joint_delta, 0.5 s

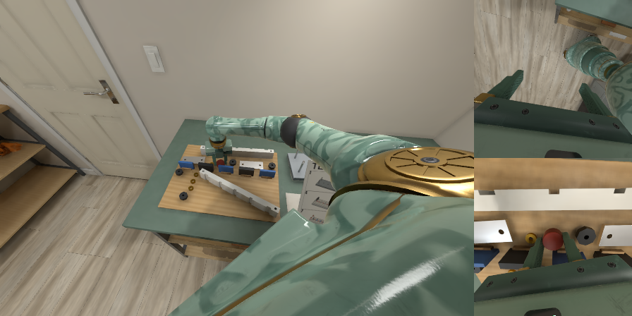R joints 63 35 -76 67 96 -91 88, 530 -274 890, 0 1 -100, -49 -87 -1, 37. L joints 108 68 -87 127 148 -124 59, 344 290 1196, 0 0 -100, -70 -72 0, 110. Torso joints 429. Base. Head -37 49. Camera 101 -47 1464, 53 -40 -75, -60 -80 0

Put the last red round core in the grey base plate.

R559542505588574405578463 B500500500 E500500
